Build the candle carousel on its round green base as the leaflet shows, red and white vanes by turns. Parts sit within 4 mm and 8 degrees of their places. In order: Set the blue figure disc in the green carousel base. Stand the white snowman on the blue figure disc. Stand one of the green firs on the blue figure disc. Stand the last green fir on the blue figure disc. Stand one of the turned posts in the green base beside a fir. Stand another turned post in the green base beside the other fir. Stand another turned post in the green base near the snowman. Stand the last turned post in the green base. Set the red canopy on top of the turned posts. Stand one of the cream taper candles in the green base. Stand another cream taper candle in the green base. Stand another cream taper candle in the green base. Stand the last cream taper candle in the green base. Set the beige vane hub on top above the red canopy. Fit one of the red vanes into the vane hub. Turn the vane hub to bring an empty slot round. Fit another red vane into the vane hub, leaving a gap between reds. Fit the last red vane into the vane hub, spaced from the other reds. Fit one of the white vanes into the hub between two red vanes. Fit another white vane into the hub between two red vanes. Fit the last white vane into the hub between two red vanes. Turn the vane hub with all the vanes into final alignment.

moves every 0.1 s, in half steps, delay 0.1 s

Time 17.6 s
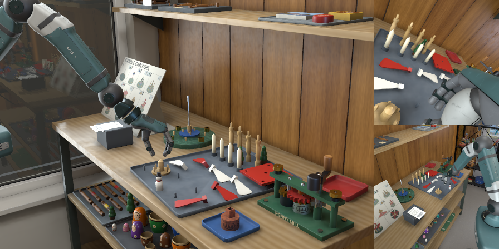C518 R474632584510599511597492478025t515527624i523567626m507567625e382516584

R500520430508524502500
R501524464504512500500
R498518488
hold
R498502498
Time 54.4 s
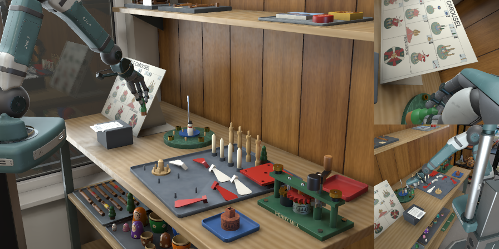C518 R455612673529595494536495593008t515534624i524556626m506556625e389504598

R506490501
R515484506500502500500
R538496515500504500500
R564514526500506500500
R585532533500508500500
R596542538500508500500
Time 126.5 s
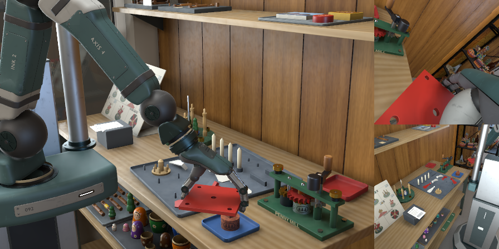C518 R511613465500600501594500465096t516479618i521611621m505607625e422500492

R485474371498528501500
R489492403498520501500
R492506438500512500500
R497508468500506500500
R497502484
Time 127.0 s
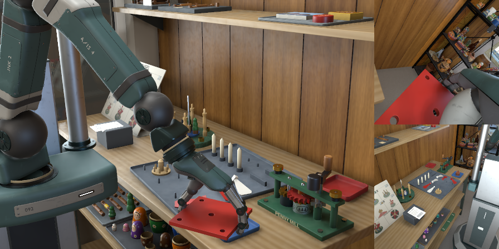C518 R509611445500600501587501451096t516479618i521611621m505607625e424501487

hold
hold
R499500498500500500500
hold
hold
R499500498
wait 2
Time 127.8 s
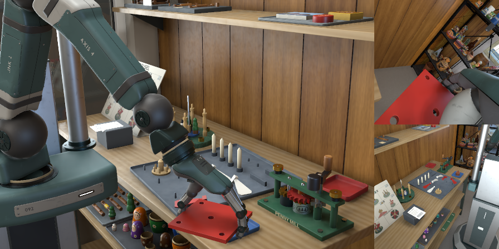C518 R509612444500600501587501450096t516479618i521611621m505607625e424501487

hold
B497500500
B489500499
B478500498
B466500497
B455500496
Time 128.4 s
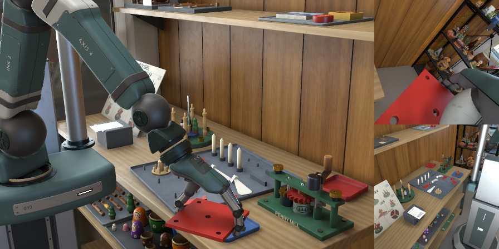C518 R505612448500600501587501450096t516479618i521611621m505607625e419501494

B446500496
B439500495
Rm500492502 B434500495
B432500494
B432501494
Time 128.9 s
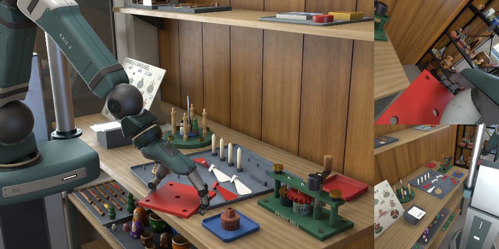C518 R488612472500600501586501449096t516479618i521611621m504607625e402501520

B434501494
B438500496
B444500498
B453500497
B463500496
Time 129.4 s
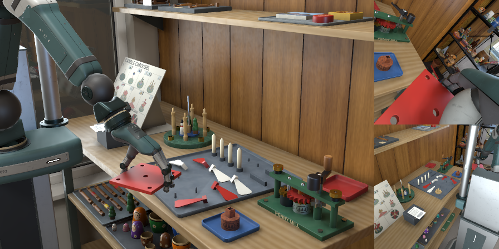C518 R470611498500600501585500447096t516479618i521611621m504607625e386501546

B475500498
B487500499
B497500502
B501500507
B501500514
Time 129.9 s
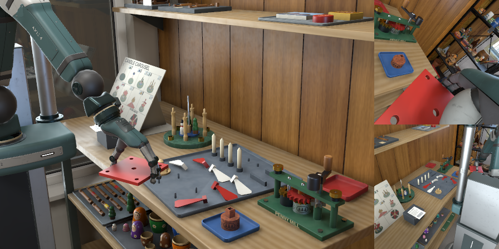C518 R466612505500600501585500447096t516479618i521611621m504607625e383501552

B500500522
B499500529
R500500500 B500500536
R501500502i501493502m500492501 B500500542
B500500548
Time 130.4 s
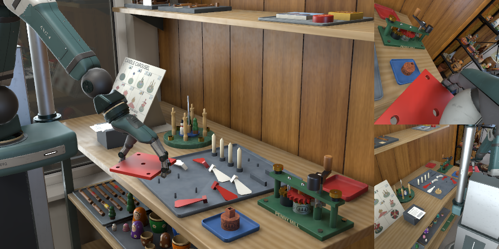C518 R472612517500600501590500455096t516479618i521611621m504607625e385501555

B500500553
B500500559
B500500564
B500500569
R500498502 B500500573
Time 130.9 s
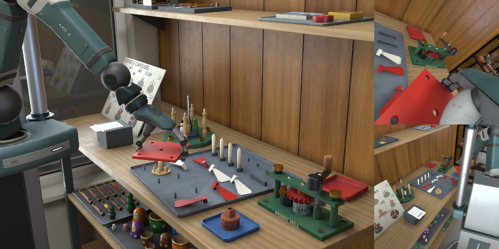C518 R482612543500600501597501475096t516479618i522610621m504607625e389501563

B500500578
B500500581
B500500583
B500500585
B500500587
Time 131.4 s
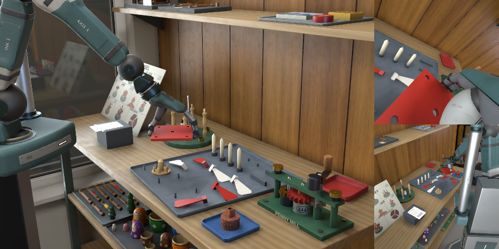C518 R487612581499600501600501504096t516479618i522610621m504607625e392501574

B500500588
B500500589
B500500589
B500500587
B500500586
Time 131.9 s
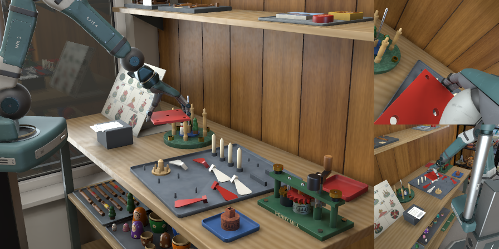C518 R479612623499600500594501535096t516479618i522610621m504607625e392501586

B500500584
B500500582
B500500579
B500500575
B500500571
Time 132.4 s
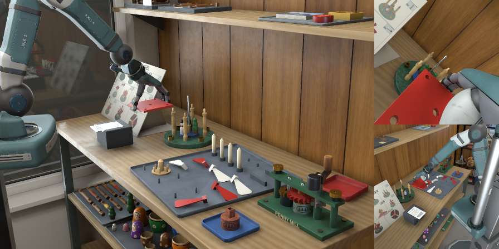C518 R460612658499600500579501561096t516479618i522610621m504607625e388501597

R500500500i499494502m500493501 B500500567
B500500562
B500500556
B500500551
B500500545
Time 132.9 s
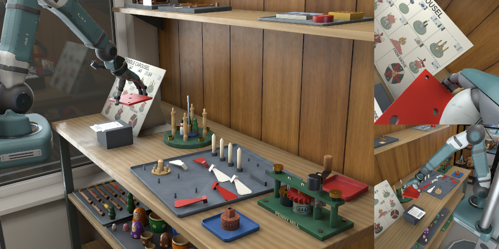C518 R440612680499600500563501578096t516479618i521610621m504607625e383501604

B500500538
B500500531
R501500497 B500500524
B500500518
R502498499 B500500511
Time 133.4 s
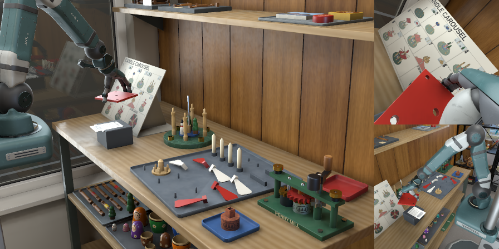C518 R427612689499600500554501584096t516479618i521610621m504607625e380501607

hold
hold
hold
R507486496500502500500 B500500500
R522474489500506500500
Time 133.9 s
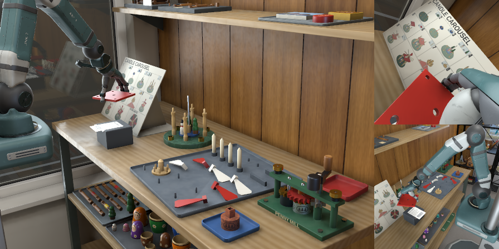C518 R426611690499600500552501585096t516479618i521610621m504607625e379501606

R555472474500516500500
R588480459500524500500
R611486453500528500500
R620490457500530500500
R627490465500528500500
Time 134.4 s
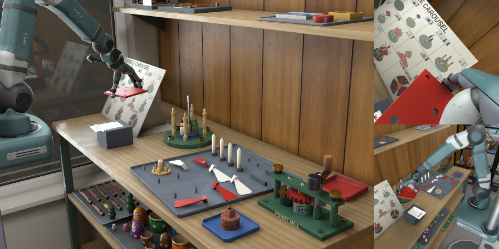C518 R444606682499600501566500575096t516479618i521610621m504607625e384501604

R633490476500526500500
R633492488500522500500
R633492501502518499500
R631492514502516499500
R628492524502512499500
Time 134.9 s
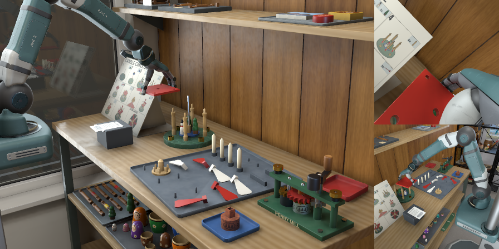C518 R477603680497600502580501560096t516479618i521610621m504607625e400509612

R612500527502508499500
R590510525502506499500
R553522514
R521528506
R504518501
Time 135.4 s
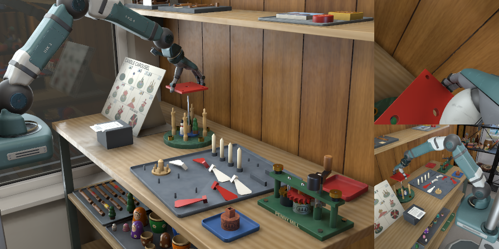C518 R499606686497600502584501554096t516479618i521610621m504607625e412519618

R500508500
hold
R500500500500500500500
R500500500
R499514498
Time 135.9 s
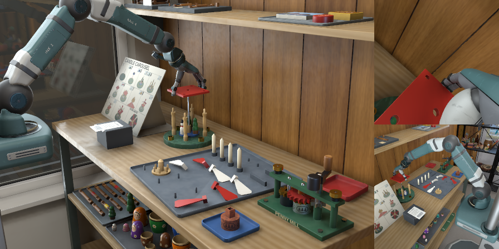C518 R499608686498600502584501555096t516479618i521610621m504607625e413519619

R499532498
R499546498499500498500
R500552500
R500552500
R500544500500500500500
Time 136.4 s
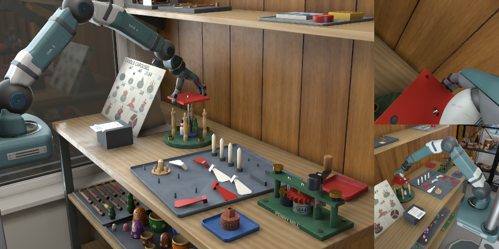C518 R499618685498600502584500555096t516479618i521610621m504607625e416523621

R500526500
hold
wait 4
R498498501
hold
hold
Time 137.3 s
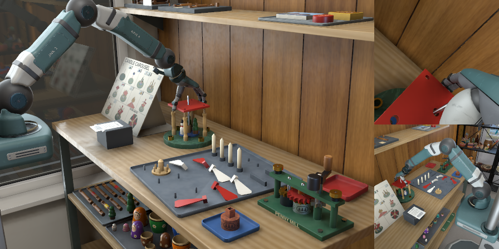C518 R499622686498600502584500555096t516479618i521610621m504607625e417524621

hold
R499502498
R501504497
R502508499499500498500
R500510500
R500512500
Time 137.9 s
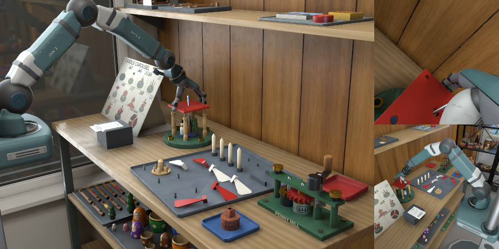C518 R499624685499600502583500555096t516479618i521610621m504607625e417524622

R500512500500500500500
R500510500
hold
hold
hold
R500504500
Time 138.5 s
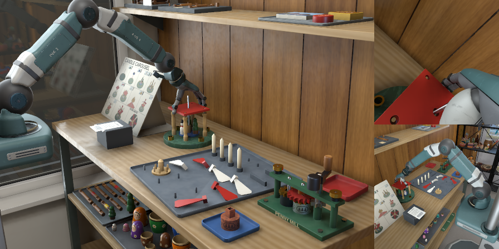C518 R499626686498600502583500555096t516479618i521610621m504607625e418525622

R500512500
R499516498
R499514498
R500510500
R500504500
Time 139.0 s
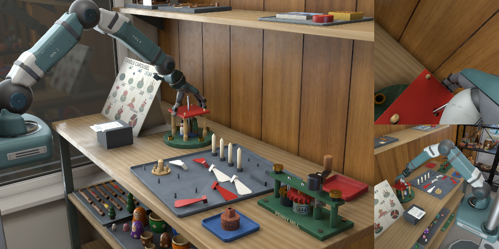C518 R499629685499600502583500555096t516479618i521610621m504607625e419526623

hold
hold
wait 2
Rt497502501i500497501m500496500
R500498500t499500500i500500501m500500501
Rt501498499i500502499m500502499
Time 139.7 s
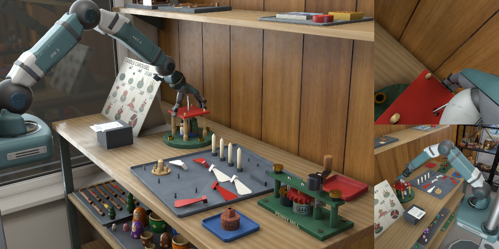C518 R499629685498600502583500555096t515478617i521611620m504608625e419526623

R500494500t502496498i500504497m500504498
R500480500t502492495i500508493m500511492
R500466500t498493495i500510493m500510491
R500458500t498498498i500505497m500510492
R500460500t498502501m500505497
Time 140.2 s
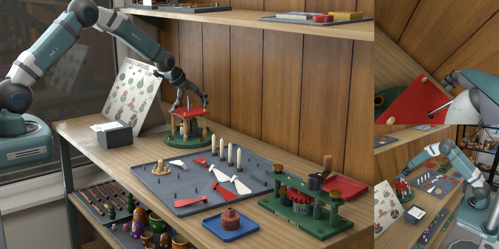C518 R499623685499600502583500555096t516470612i521621613m504619616e417524621

R500474500i500499501
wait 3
Ri500501500
hold
Rt500502501i501498502m500499501
Rt501506504i501493506m501495504
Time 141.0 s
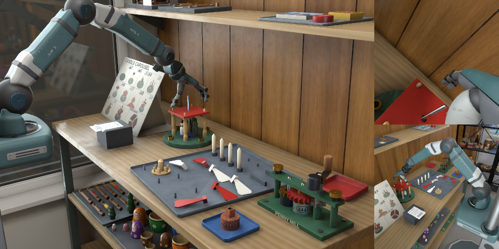C518 R499620685499600502583500555096t515473614i521621615m504622616e416523621

Rt502510507i502490508m502490507
Rt498513507i502489507m502487508
Rt501510505i502490505m501489506
Rt499506503
hold
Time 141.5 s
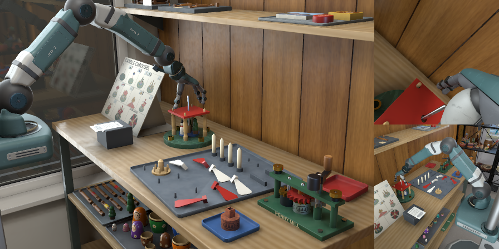C518 R499620685499600502583500555096t515487623i524607624m506607625e416523621

hold
R504488492501504502500t500511501i500494501m500494500
R512480479503510503500t500518502i500488501m500488500
R529486446507524508500t500517501i500486501m500488500
R545502412513540513500t500514500i500488500m501488500
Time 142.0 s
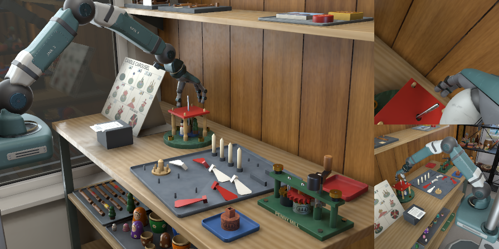C518 R502617681496600505588501548078t515503624i524595625m506596625e416521618

R557512391515550514500t500512500i500488500m500488500
R560518382518554515500t500513500i500489500m500488500
R562522379518556515500t500513500i500488500m500488500
R562522379517556513500t500511500i500488500m500488500
R559524384516552512500t500509500i500488500m500488500
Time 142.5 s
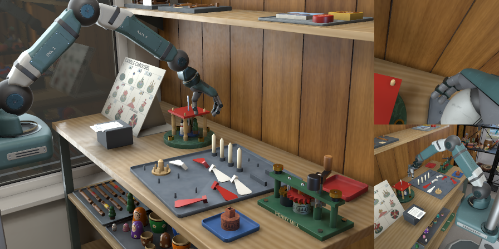C518 R517621652490597524599510502042t515521624i524577626m506579625e423523608

R550528395514546510500t500508500i500488500m500488500
R534530430510530505500t500502500i500494500m500495500
R516532465505514503500t500503500i500496500m500495500
R506520487i500498499m500499499
R503508495t501506499i499496499m500496499
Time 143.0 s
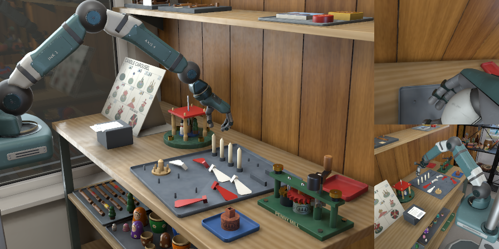C518 R524628638492594533597516479024t515527624i524566625m506567625e429527603

R501500497500500500500t500501500i500498500m500499500
R499500498t500504499i500498500m500498500
Rt499500500i500501500m500501500
Rt500498500m500499500
R498500501
R488504502
R478512505500498500500
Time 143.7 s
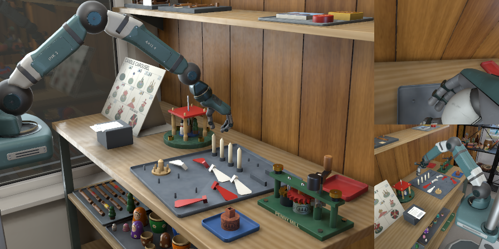C518 R524629638492594533597516479021t515529624i524564625m506565625e429527603

R478526505
R486540502
R494542502
R498534501
R500520500
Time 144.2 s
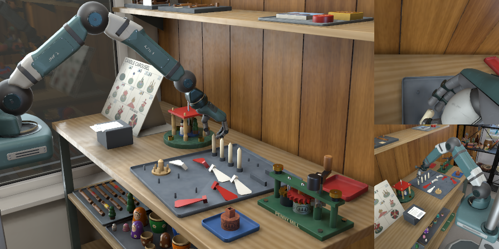C518 R520637638491594533597516480022t515528624i524565625m506565625e430529604

hold
hold
Rt500504500i500497500m500496500
hold
Rt500504500i500497500m500496500
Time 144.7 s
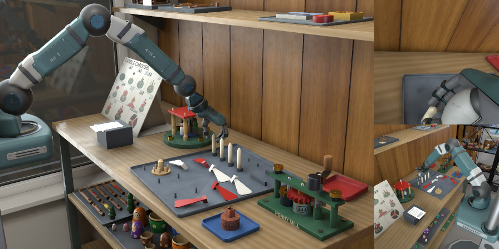C518 R520638638491594533597516480017t515531624i524563625m506562625e431529604

Rt500504500i500496500m500496500
Rm500496500
Rt500503500i500496500m500496500
Rt500504500i500496500m500495500
Rt500499500i500496500m500501500
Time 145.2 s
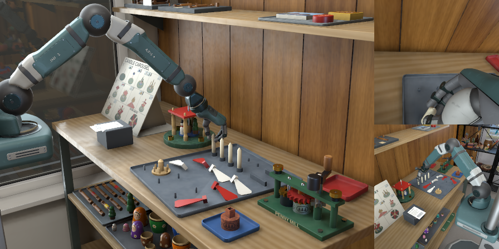C518 R520638638491594533597516480009t515534625i524558625m506558626e431529604

Rt500503499i500500499m500499499
Rt501508498i499499499m500497498
Rt501510497i499498499
Rt501507498
Rt501507498m500496498
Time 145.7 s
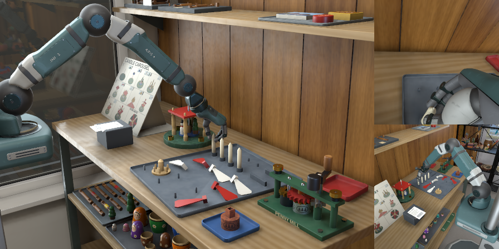C518 R520638638491594533597516480008t515535624i524558625m506558625e431529604

Rm500495498
hold
hold
Ri499496499
R499500503t500508498
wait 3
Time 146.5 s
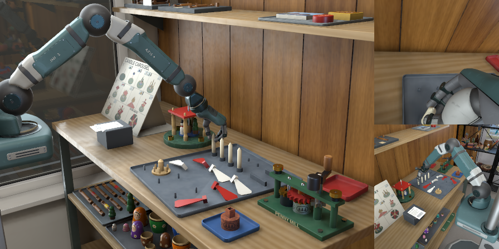C518 R520638638491594533597516480008t515535624i523558625m507558625e431529604

R499484503
R501466504
R509454522500496500500
R521458546500492500500
R537468576498488501500t501509497i500494498m499494498
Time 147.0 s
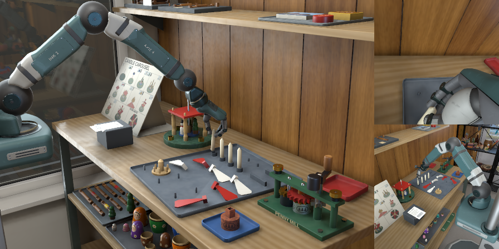C518 R521631641491594533597516482007t515536624i523558626m507558625e429528605

R546480603498484501500
R538486622498480501500i499494498
R523486629498480501500t502510497
R503484632499480498500i498493498
R485484629499480498500
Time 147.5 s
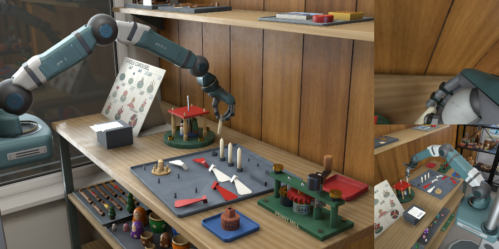C518 R530626669485594529599517497005t515536624i524558626m506555625e434542618

R469484624499478498500t501510497
R461488614500480500500
R465502585500486500500
R473516553500490500500
R479526519
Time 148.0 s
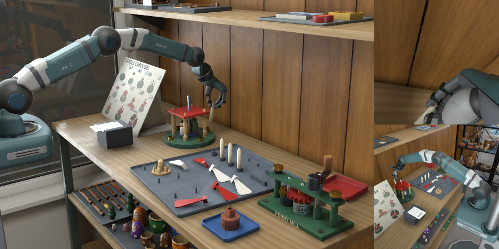C518 R522625696481595525598516513005t516537624i524558626m506555625e432550629

R481528500
R487520494
hold
hold
hold
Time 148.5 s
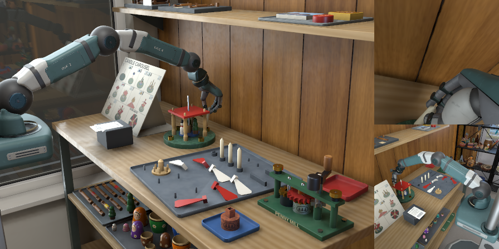C518 R519629697481595525598516514005t516537624i524558626m506555625e432548629

Ri498492497m500497499
hold
R500500500497496499500
R500498500494488496500
R500498500490482495500
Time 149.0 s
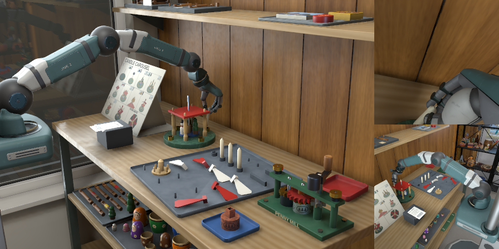C518 R519629696481595523597515518005t515536624i524558626m506555625e432548629

R500498500490480495500
R501500502492484494500
R500500500495490497500
R500500500
R500500500500500500500
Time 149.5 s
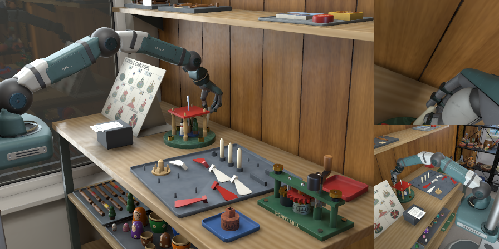C518 R519629696482597515595514528005t515536624i524558626m506555625e432550630

hold
hold
R508486493500502500500
R516472484500504500500
R520464470501504497500
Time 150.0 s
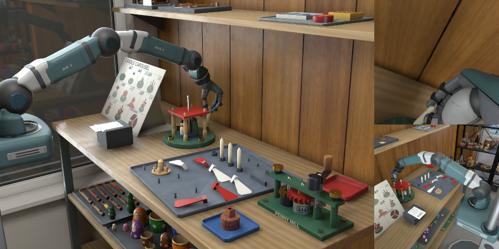C518 R521627695482597515595513527005t515536624i524558626m506555625e432549629

R519468456501504496500
R518474425500506494500
R510482400501506489500
R476484394500504487500
R439490410500500487500t500509497i498491496m500498499
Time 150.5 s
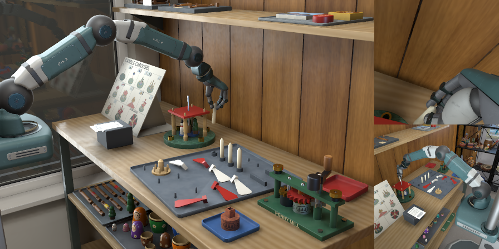C518 R523620675490598517597506523005t515536624i524558626m506555625e428534618

R427508437501496489500
R437532462499496492500
R465548482
R485546494498498501500
R497528499
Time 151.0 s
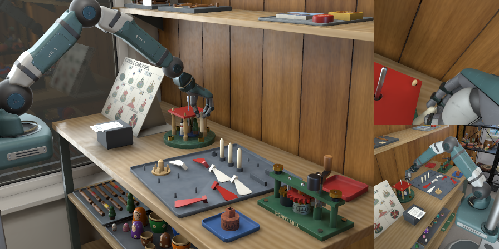C518 R510627666496599517597500525005t515536624i523558625m506555625e422524614

hold
hold
R500500500
hold
R503500497496496501500
R504500494492494502500
